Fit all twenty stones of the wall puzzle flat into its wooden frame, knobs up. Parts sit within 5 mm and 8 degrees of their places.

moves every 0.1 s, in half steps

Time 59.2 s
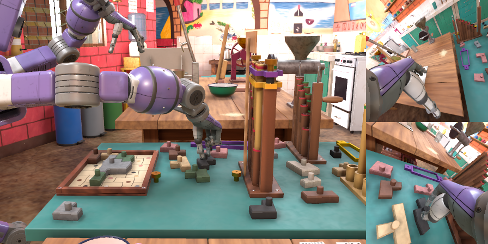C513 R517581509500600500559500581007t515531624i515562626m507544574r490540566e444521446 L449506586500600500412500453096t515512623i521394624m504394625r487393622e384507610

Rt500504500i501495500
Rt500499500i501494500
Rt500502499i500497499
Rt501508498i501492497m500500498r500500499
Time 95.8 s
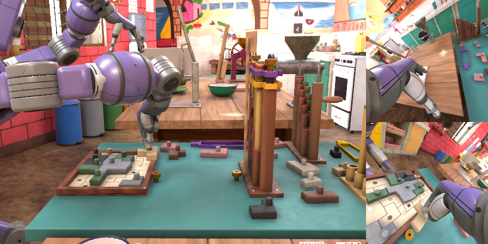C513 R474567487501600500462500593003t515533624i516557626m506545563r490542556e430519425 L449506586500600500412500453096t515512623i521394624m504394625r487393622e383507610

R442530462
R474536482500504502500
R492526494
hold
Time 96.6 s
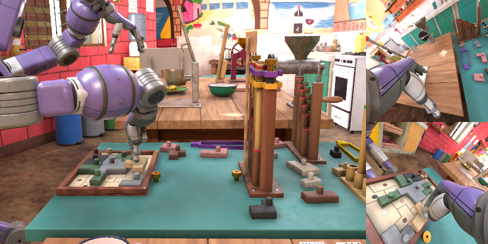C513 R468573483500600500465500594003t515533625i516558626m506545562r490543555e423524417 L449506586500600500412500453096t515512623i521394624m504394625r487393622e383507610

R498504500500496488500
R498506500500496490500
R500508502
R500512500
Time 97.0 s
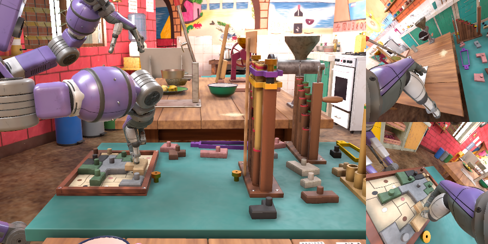C513 R468575483506600500463502593003t515533625i516558626m506545562r490543555e421525416 L449506586500600500412500453096t515512623i521394624m504394625r487393622e383507610

R500512500
R500510500
R500510500
R500510500
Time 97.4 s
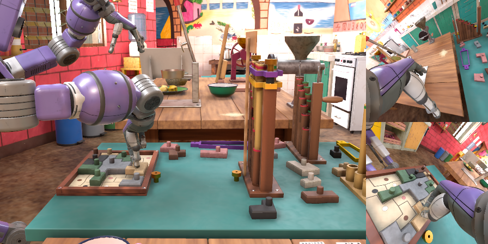C513 R468577483506600500463502593003t515534625i516558626m506545562r490543555e422526416 L449506586500600500412500453096t515512623i521394624m504394625r487393622e383507610

R500510500
R500510500
hold
hold
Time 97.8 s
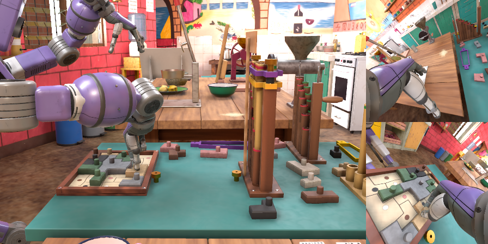C513 R468579483506600500463502593003t515533625i516558626m506545562r490543555e422526416 L449506586500600500412500453096t515512623i521394624m504394625r487393622e383507610

hold
R500502500t500507498i501493498
Rt499500500i500499500
Rt500499500i500501500
Rt500498500i500502500
Rt501498500i500502500
Rt501498500i500503500
Rt500497500i499505500m500499504r500499504
Rt499499499i499504499m500500505r500497506
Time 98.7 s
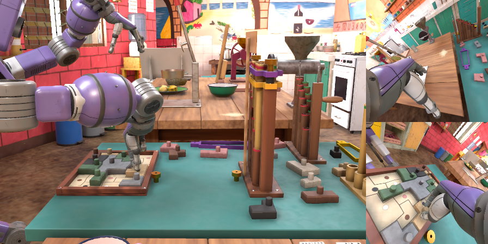C513 R468579483506600500463502593008t516530625i516561626m506545562r490543556e422526416 L449506586500600500412500453096t515512623i521394624m504394625r487393622e383507610

Rm500499505r500497507
Rt500501500m500499506r500499506
Rm500500504r500500505
Rm500501503
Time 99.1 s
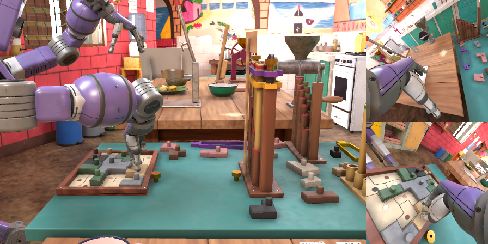C513 R468579483506600500463502593010t515529624i515564625m507544570r490540564e422526416 L449506586500600500412500453096t515512623i521394624m504394625r487393622e383507610

Ri500499500m500500502
Rm500500502
hold
R500488502m499500502
R502466504
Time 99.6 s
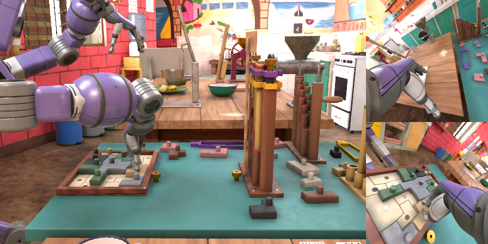C513 R468578483506600500463502593009t515530625i515564625m507544573r490540566e422526416 L449506586500600500412500453096t515512623i521394624m504394625r487393622e383507610

R516454526500498500500t500496500i500503500
R538460560500494502500
R557474590500490504500t500497500i500503500e579456584
R565490602500490504500e583464605
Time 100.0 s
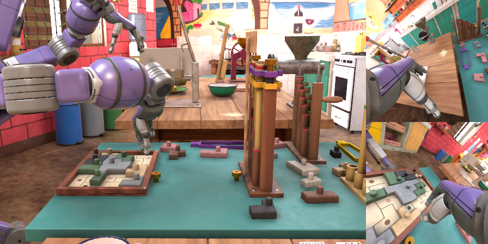C513 R475570494504600500459501591014t515526625i515566625m506544574r490540566e431519426 L449506586500600500412500453096t515512623i521394624m504394625r487393622e383507610

R567498608500490504500m500499500
R567500608500490502500
R563502606500490502500
R557504594500490502500e545522628 Le500498500
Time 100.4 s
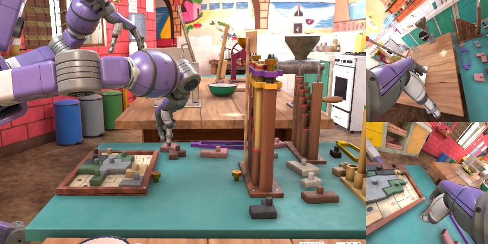C513 R488570517501600500452500588014t515526625i515567625m506543574r490540566e446515453 L449506586500600500412500453096t515512623i521394624m504394625r487393622e383507610

R548510576500492500500e533538610
R532520550500496500500e518538576
R518520526500498500500
hold
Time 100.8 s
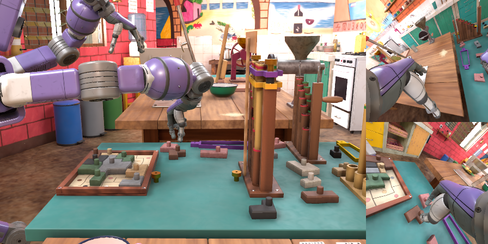C513 R495573530499600500449499586014t515526625i515567625m506543574r490540566e450522472 L449506586500600500412500453096t515512623i521394624m504394625r487393622e383507611

hold
hold
hold
hold
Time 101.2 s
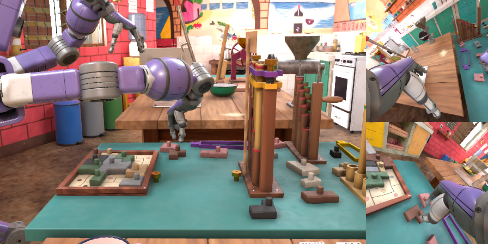C513 R495573530500600500449500586014t515526625i515567625m506543574r490540566e450522472 L449506586500600500412500453096t515512623i521394624m504394625r487393622e383507610

R502510500
R502520500
R500526500
R500528500
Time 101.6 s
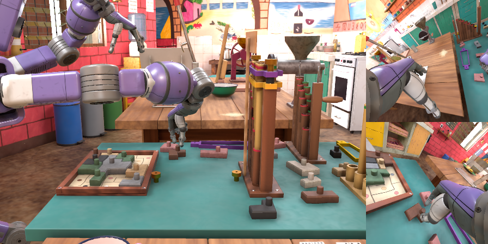C513 R496577530500600500448500586014t515526625i515567625m506543574r490540566e450524472 L449506586500600500412500453096t515512623i521394624m504394625r487393622e383507610

R500524500
R500518500
hold
R500504500
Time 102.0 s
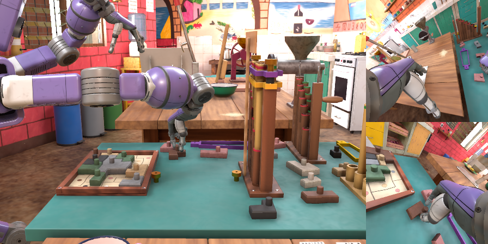C513 R496581530500600500449500586014t515526625i515567625m506543574r490540566e451526472 L449506586500600500412500453096t515512623i521394624m504394625r487393622e383507611

Rt500504500i500498500
Rt500506500i500496500
Rt500506500
Rt500506500i500496500
Rt500505500i500496500
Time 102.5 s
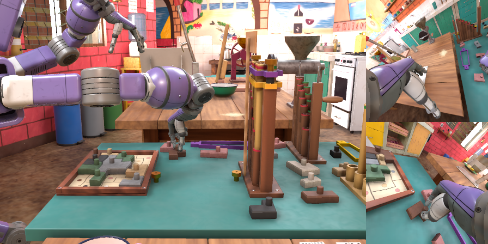C513 R496581530500600500449500586006t515532625i516563625m506543574r490540566e451526472 L449506586500600500412500453096t515512623i521394624m504394625r487393622e383507611

Rt500505500i500496500
Rt500506500i500495500
Rt500504499i500497499
Rt501508497i501492497m500500498r500500498
Rt501513495i502488495m500500497r500500497
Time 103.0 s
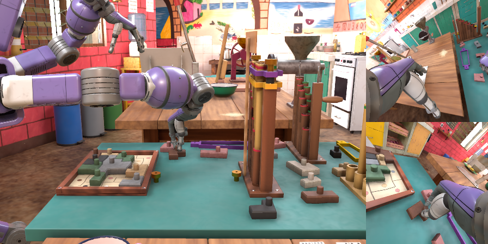C513 R496581530500600500449500586002t515535625i515561626m506543574r490540566e451526472 L449506586500600500412500453096t515512623i521394624m504394625r487393622e383507610

Ri502487496
Rt501514495m500500497r500500497
Rm500500497r500500497
Rm500500497
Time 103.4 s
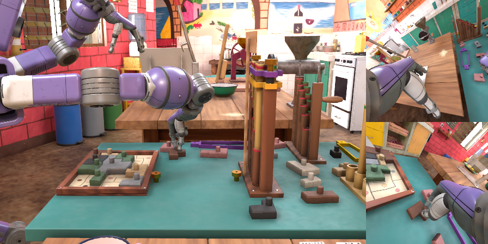C513 R496581530500600500449500586001t515536624i516560625m506544570r490540562e451526472 L449506586500600500412500453096t515512623i521394624m504394625r487393622e383507610

Rm500500497r500501497
R500496500
R500476500m500500497r500501497
R498454498500502500500
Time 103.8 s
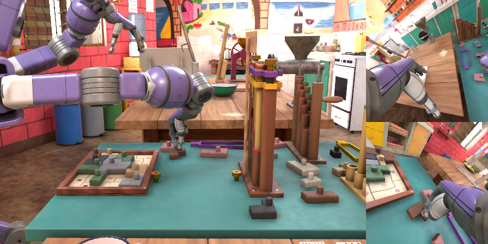C513 R496579530500600500449500586001t515536624i515560626m506544567r490541559e451525472 L449506586500600500412500453096t515512623i521394624m504394625r487393622e383507611

R490434484500514500500m500500497r500501498
R482428466500528500500
R472448446500544500500
R462478434500556500500i502487495m500501498r500501499
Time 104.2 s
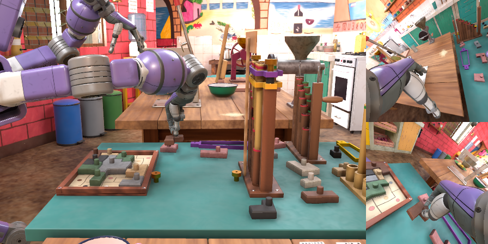C513 R493567525500600500461500592001t515536624i515560626m506544564r490542557e447517456 L449506586500600500412500453096t515512623i521394624m504394625r487393622e383507610

R456496428500560500500
R454498426500562502500
R454498428502562502500
R456500430502560502500
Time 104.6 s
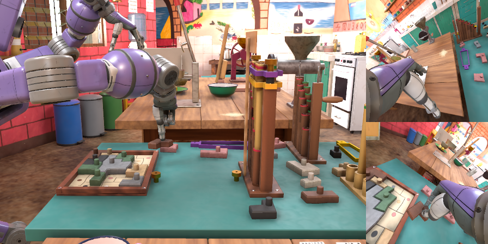C513 R484566508501600500510500599001t515536624i516560625m506545563r490543556e434517430 L449506586500600500412500453096t515512623i521394624m504394625r487393622e383507610

R456500428500562502500
R456500428500562502500
R456498428500562502500
R456500428500562502500
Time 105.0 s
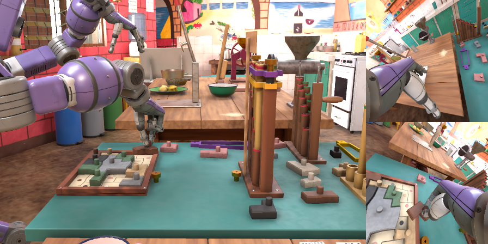C513 R475566492500600501553499585001t515536624i516560625m506545563r490543556e418527413 L449506586500600500412500453096t515512623i521394624m504394625r487393622e383507611

R458498430500562500500
R458500428498562500500
R464508436498556502500e440546476
R470518446498546502500e450532484
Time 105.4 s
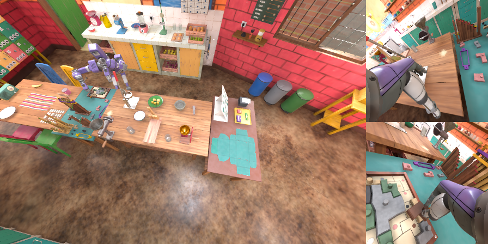C561 R135860578501600499545499411001t515536624i516560625m506545563r490543556e072833653 L244799580500600500466500594096t515512623i521394624m504394625r487393622e278800642

R469530525502528502500
R486536512502512502500
R496522503
hold
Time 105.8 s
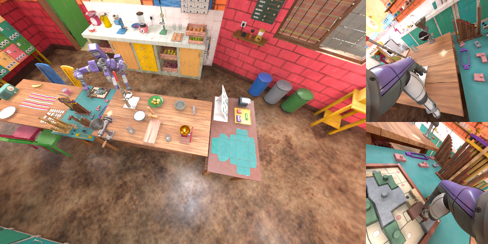C561 R129866583500600500529500404001t515536624i516560625m506545563r490543556e071837659 L244799580500600500466500594096t515512623i521394624m504394625r487393622e278800642

R500500500500500500500
hold
hold
R500502498505502493500t502513496i502487496
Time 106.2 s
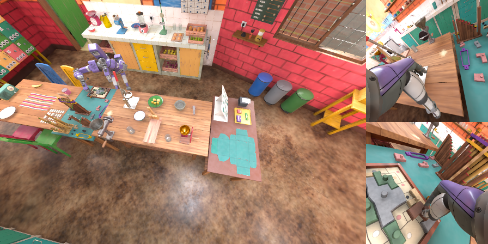C561 R129866583500600500529500404001t515536624i516560625m506545563r490543556e071837659 L244799580500600500466500594096t515512623i521394624m504394625r487393622e278800642

R500504498508504489500
R500506500
R500510500
R500512500
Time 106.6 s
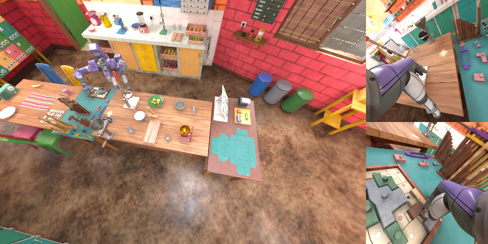C561 R130868583505600503527502404001t515536624i516560625m506545563r490543556e071837659 L244799580500600500466500594096t515512623i521394624m504394625r487393622e278800642

R500512500500500498500
R500510502
R500510502
R500510500
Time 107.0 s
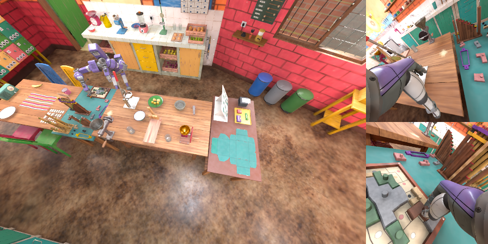C561 R130870583506600503527502404001t515536624i516560625m506545563r490543556e071838660 L244799580500600500466500594096t515512623i521394624m504394625r487393622e278800642

R500512500
R500510500
R500506500
hold
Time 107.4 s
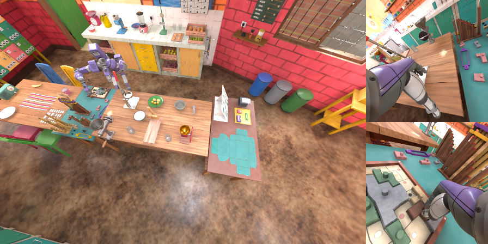C561 R130872583506600503527502404001t515536624i516560625m506545563r490543556e071838660 L244799580500600500466500594096t515512623i521394624m504394625r487393622e278800642

hold
Rt502510497i502490497
Rt501504499i501496499
Rt500499500i500501500
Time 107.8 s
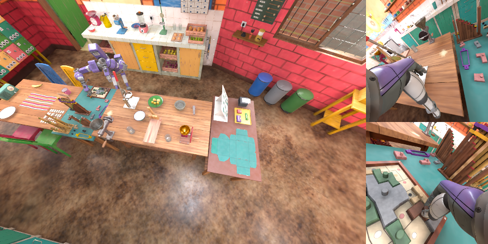C561 R130872583506600503527502404002t515536625i516560625m506545563r490543556e071838660 L244799580500600500466500594096t515512623i521394624m504394625r487393622e278800642

hold
Rt500499500i499502500
R500502500t500498500i499502500
Rt500497500i500503500
Ri500502500
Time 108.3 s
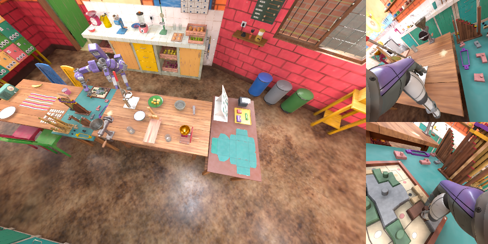C561 R130873583506600503527502404007t515532625i515564626m506545563r490543556e071838660 L244799580500600500466500594096t515512623i521394624m504394625r487393622e278800642

Rt500497500i500501500m500500502r500498504
Rm500499507r500499505
Ri500499500m500499505r500500506
Rm500498505r500499506
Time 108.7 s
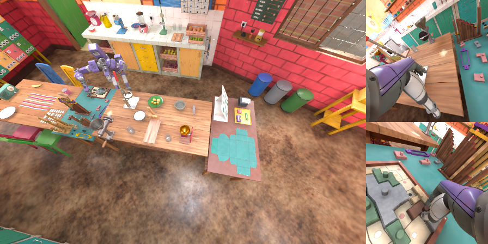C561 R130873583506600503527502404009t515530625i515564626m506544568r490542561e071838660 L244799580500600500466500594096t515512623i521394624m504394625r487393622e278800642

Rm500500505
Rm500500505r500498504
Rm500501504
R500496500r500500501
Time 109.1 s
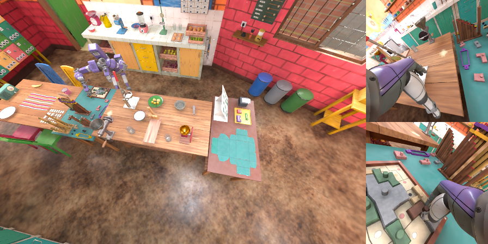C561 R130873583506600503527502404009t515530625i515564626m506543573r490540566e071838660 L244799580500600500466500594096t515512623i521394624m504394625r487393622e278800642

R503478495m500500502
R508458489500502502500t500499500i499501500
R524454458500510502500t500497500i499504500
R544466425500516502500t500497500
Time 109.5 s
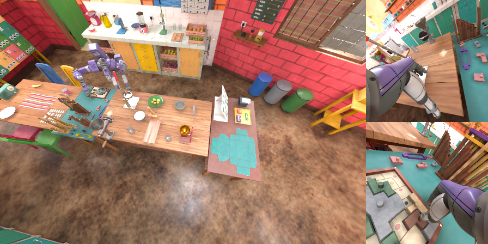C561 R133865577505600503523502403011t515528625i515565626m506543574r490540566e072834654 L244799581500600500466500594096t515512623i521394624m504394625r487393622e278800642

R558482401498522502500i500503500
R567492389498524502500
R568498387498524502500e571412380
R566500387496524503500e587434388
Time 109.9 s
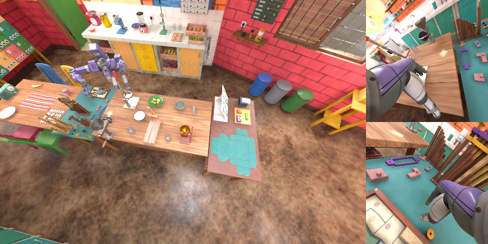C561 R147863554503600503506502400014t515527625i515567626m506543575r490540566e083813629 L244799580500600500466500594096t515512623i521394624m504394625r487393622e278800642

R568502387496524503500e598446397
R567500389496524503500e609458405
R566500387496526503500e618476412
R566502387498526502500
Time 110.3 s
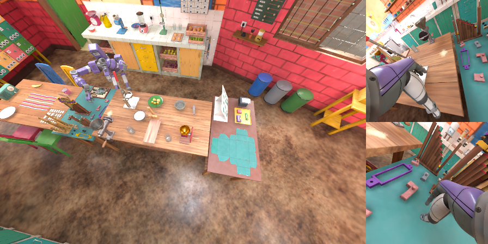C561 R162863531502600501488501401014t515527625i515567626m506543575r490540566e106804609 L244799580500600500466500594096t515512623i521394624m504394625r487393622e278800642

R560504396498522502500
R555506407496520503500
R540514429496514503500
R528520454498510502500e563540477 Le500498500
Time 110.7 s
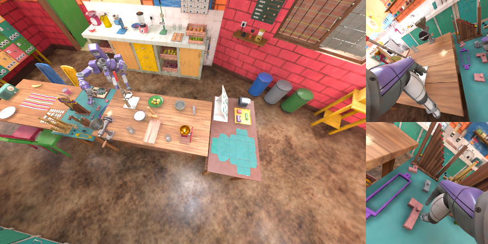C561 R173865513500600500475500403014t515527625i515567626m506543575r490540566e131806598 L244799580500600500466500594096t515512623i521394624m504394625r487393622e278800642

R511516476e529534488
Re504516497
hold
R498502500
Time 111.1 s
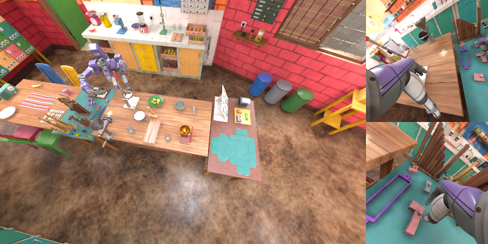C561 R173866512500600500474500403014t515527625i515567626m506543575r490540566e135811597 L244799580500600500466500594096t515512623i521394624m504394625r487393622e278800642

R500504500
R500510500
R500518500
R500526500
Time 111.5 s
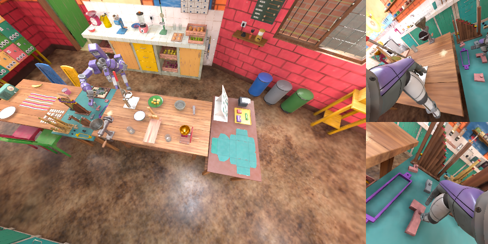C561 R173868512500600500474500403014t515527625i515567626m506543575r490540566e135811596 L244799580500600500466500594096t515512623i521394624m504394625r487393622e278800642

R500528500
R500524500
R500518500
R500510500
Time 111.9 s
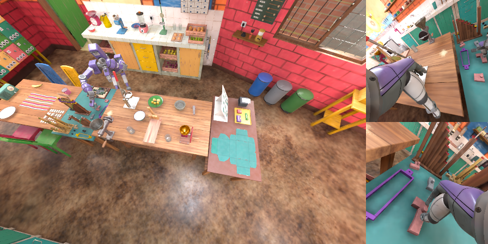C561 R173874512500600500474500403014t515527625i515567626m506543575r490540566e135814596 L244799580500600500466500594096t515512623i521394624m504394625r487393622e278800642

hold
hold
Rt500507500i500494500
hold
Ri500494500
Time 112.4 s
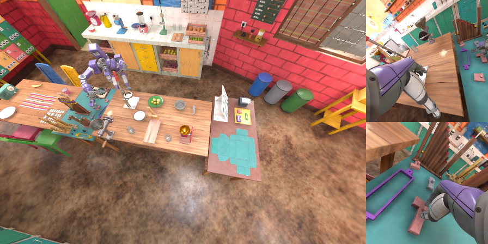C561 R173874512500600500474500403006t515532625i515563626m506543575r490540566e135814596 L244799580500600500466500594096t515512623i521394624m504394625r487393622e278800642

Rt501506500i501494500
Rt501506500i501494500
Rt500501500
Rt501506498i501494498m500500499
Rt501511496i501490496m500500497r500500497
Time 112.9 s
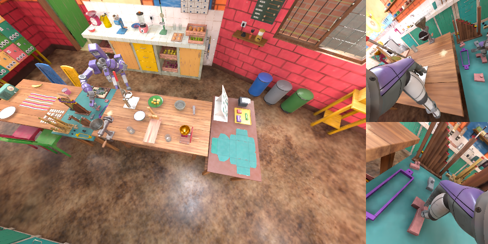C561 R173874512500600500474500403003t515534625i516559626m506543574r490540566e135814596 L244799580500600500466500594096t515512623i521394624m504394625r487393622e278800642

R500502500t501515495i502487495
Rm500500497r500500497
Rt501515495i502486495m500500497r500500497
Rm500500497
Rm500500497r500500497
hold
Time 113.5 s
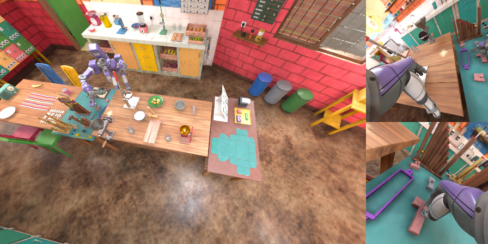C561 R173874512500600500474500403001t515535625i516559626m507544569r490540561e135814596 L244799580500600500466500594096t515512623i521394624m504394625r487393622e278800642

Rm500500497r500501497
R500490500
R500468500
R501444506500494500500m500500497r500501498
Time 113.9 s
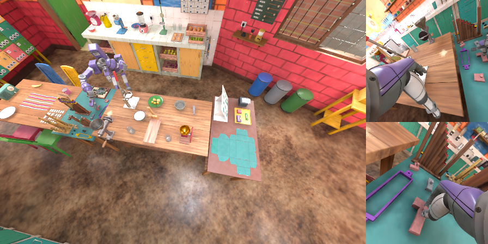C561 R173872512500600500474500403001t515535625i516559626m507544566r490541558e135813596 L244799580500600500466500594096t515512623i521394624m504394625r487393622e278800642

R501426522500482500500
R502434540500466500500
R502464556500450500500t502514495m500501498r500501499
R504486568500438498500
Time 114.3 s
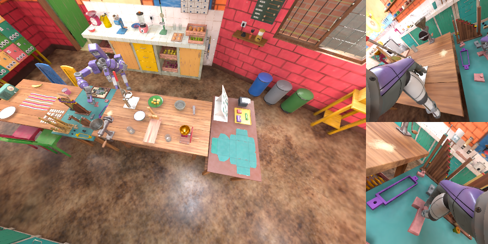C561 R174860521499600499503499400002t515535625i516559626m507544563r490542556e124806600 L244799580500600500466500594096t515512623i521394624m504394625r487393622e278800642

R504496572502436498500e418510532
R504496570502436500500e428518533
R504500572502434500500
R504500572502436500500
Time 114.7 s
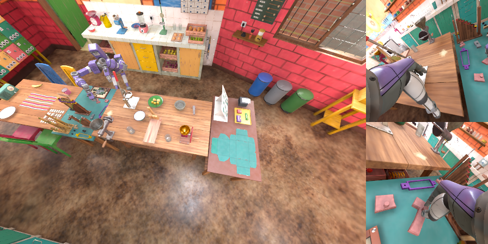C561 R174859536500600500547500412002t515535624i516559626m507545563r490543556e108809607 L244799580500600500466500594096t515512623i521394624m504394625r487393622e278800642

R504498572502436498500
R504498572502434498500
R504500572502434500500
R504500572500436500500
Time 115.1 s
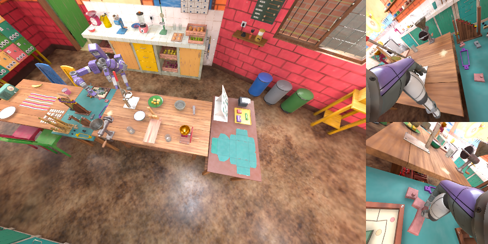C561 R175859550500600500579500439002t515535624i516559626m507545563r490543556e099811612 L244799580500600500466500594096t515512623i521394624m504394625r487393622e278800642

R504500570502436500500
R504502568502438500500
R505510562502444500500
R503522546502458500500
